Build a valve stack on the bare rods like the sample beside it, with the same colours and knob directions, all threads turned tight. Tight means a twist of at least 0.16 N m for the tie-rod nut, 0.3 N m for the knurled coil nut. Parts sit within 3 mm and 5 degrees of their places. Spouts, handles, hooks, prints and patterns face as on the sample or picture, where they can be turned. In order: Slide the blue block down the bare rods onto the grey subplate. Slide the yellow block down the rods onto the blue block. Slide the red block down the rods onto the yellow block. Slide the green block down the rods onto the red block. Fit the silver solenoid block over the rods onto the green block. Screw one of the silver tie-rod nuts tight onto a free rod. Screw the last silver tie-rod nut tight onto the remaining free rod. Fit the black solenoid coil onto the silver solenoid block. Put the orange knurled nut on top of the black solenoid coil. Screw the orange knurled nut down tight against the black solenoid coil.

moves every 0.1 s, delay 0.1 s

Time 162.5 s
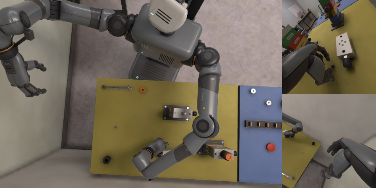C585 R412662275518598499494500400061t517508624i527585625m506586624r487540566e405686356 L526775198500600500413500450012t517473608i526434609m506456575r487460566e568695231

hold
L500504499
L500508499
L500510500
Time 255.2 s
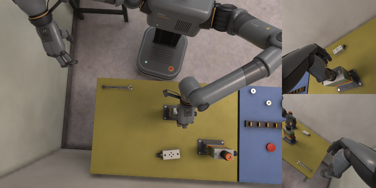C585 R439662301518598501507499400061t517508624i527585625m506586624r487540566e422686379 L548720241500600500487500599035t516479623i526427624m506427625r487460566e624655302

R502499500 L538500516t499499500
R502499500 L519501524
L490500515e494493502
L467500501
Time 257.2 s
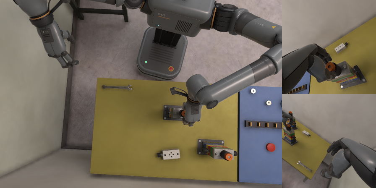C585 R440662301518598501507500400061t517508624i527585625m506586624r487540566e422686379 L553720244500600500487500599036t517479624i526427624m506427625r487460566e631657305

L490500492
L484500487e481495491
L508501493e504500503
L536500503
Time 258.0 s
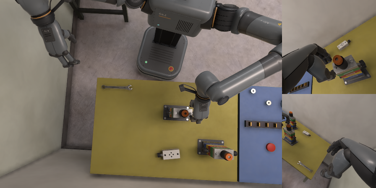C585 R441662301517599501507500400061t517508624i527585625m506586624r487540566e422686379 L562720248499600500487500599036t517479623i526427624m506427625r487460566e638659309

L456500495e462485483
R496501501 L458501496
L480500490
L507499481
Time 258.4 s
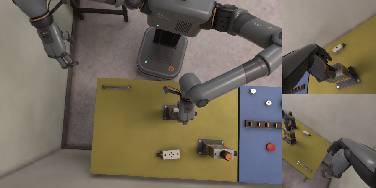C585 R439662301518598501507500400061t517508624i527585625m506586624r487540566e422686379 L545720244500600500487500599036t517479624i526427624m506427625r487460566e623655302

L534499487
R503500497 L549501500
L538500516
R503499500 L522501524t490495499
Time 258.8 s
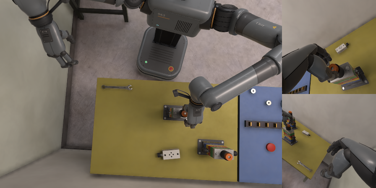C585 R439662301518598501507500400061t517508624i527585625m506586624r487540566e422686380 L558720243499600500487500599039t523483624i526427624m506427625r487460566e633658305

L493500515e496494503
L469501501t499500500
R495502500 L456500495t501500500
R494502500 L452499497
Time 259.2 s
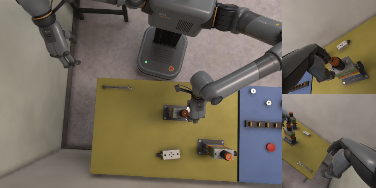C585 R442662300517599501508500400061t517508624i527585625m506586624r487540566e422686378 L558720247501600500484500599036t516479624i526426624m506427625r487460566e634657308

R490502502 L477500496500503500500
R491502504500501499500 L508499495500501500500
R501499503 L521499496500490500500
R509497499500499501500 L517500498500478501500e488492499
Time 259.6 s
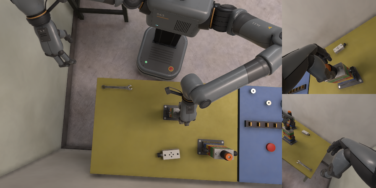C585 R437663302518598501506500400061t517508624i527585625m506586624r487540566e422686380 L550720244501600500484500599035t517479624i526427624m506427625r487460566e628656304

R506499496 L508501498500464500500e470487494
R498502496 L501501498500455499500e460490490
L497501500500460499500
R499500501 L498500500499470499500
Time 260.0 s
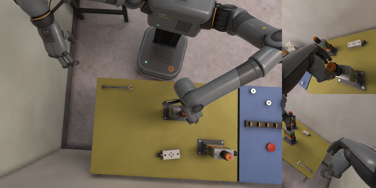C585 R439662300518598501507500400061t517508624i527585625m506586624r487540566e422686378 L554721244500600500435500576035t517479624i526427624m506427625r487460566e618652302

R503498502 L501500500500484500500
hold
R500500501 L500500500500500500500
hold
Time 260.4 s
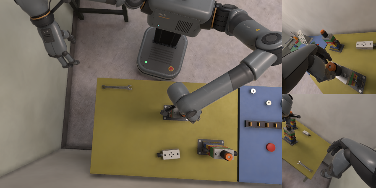C585 R440662301517598501507500400061t517508624i527585625m506586624r487540566e422686378 L554721244500600500421500561035t517479624i526427624m506427625r487460566e610652299

hold
hold
L500500501
hold
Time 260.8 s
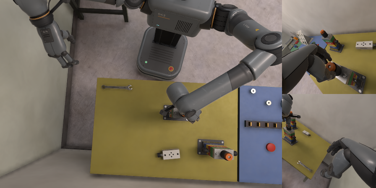C585 R440662301517598501507500400061t517508624i527585625m506586624r487540566e422686379 L554721244500600500421500561035t517479624i526427624m506427625r487460566e610652299

hold
hold
L500499500
L499498500t500497500i500502500m500503500
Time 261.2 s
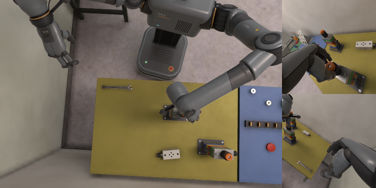C585 R440662301518598501507500400061t517508624i527585625m506586624r487540566e422686379 L553721244500600500421500561035t517479624i526427624m506427625r487460566e610652299

Lt500492500i499507500m500508500
Lt500488500i499511500m500512500
Lt500495500i499505500m500504500
Lt501488496i500504498m500505497r500500499
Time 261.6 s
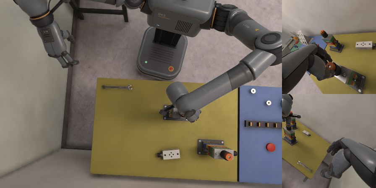C585 R440662301517598501507500400061t517508624i527585625m506586624r487540566e422686379 L553720244500600500421500561025t517474624i525433625m506432626r487460566e610652299

Lt503474490i499510496m500511494r500500497
Lt505465484i499516494m500517491
Lt505467486r500500497
Lt505465485i499518494m500520492r500500497
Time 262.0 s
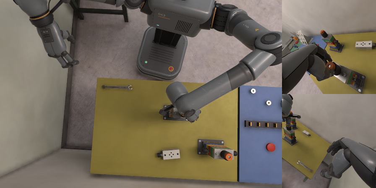C585 R440662301518598501507500400061t517508624i527585625m506586624r487540566e422686379 L553720244500600500421500561022t516471623i525433624m506432624r487460564e610652299

Lr500500497
Lm500519492r500500497
L501500500500500500500
L501500500500505500500r500499497
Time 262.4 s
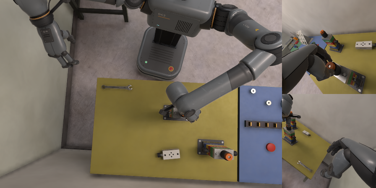C585 R440662301517598501507500400061t517508624i527585625m506586624r487540566e422686379 L553720244500600500421500561022t516472623i525433624m506433624r487459560e610652299

L500500500500511500500
L500500500500517500500
L500500500500522500500r500499499
L500500499500524500500e522501508
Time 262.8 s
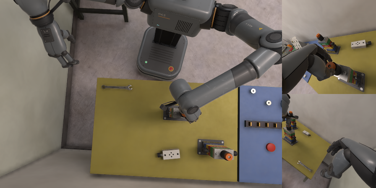C585 R440662301517598501507500400061t517508624i527585625m506586624r487540566e422686379 L553720244500600500434500575022t520471623i525433624m506434624r487459557e614652300

L499500499500524500500
L498500499500519500500t497465484i499519494m500515493r500499499
L499501499500500500500
Lt493466485
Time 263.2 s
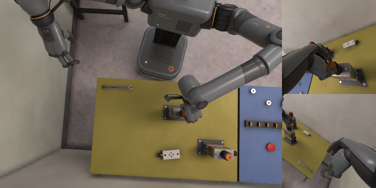C585 R440662301517598501507500400061t517508624i527585625m506586624r487540566e422686379 L554720245500600500456500590020t526471623i525432624m506436624r486457556e622653303

hold
Lt493466485
hold
Lt494467485i499519494
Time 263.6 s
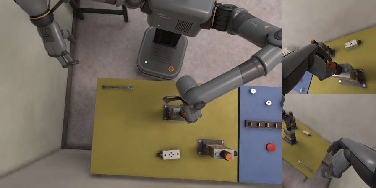C585 R440662301517598501507500400061t517508624i527585625m506586624r487540566e422686379 L554720245501600500451500587021t524471623i525432624m506435624r486457556e620653302

L500501499t496484495i499509498m500507497
Lt501500500i500500501m500501500
Lt500501500i500499500m500499500
R501500499 Lt499501500i500499500m500498500
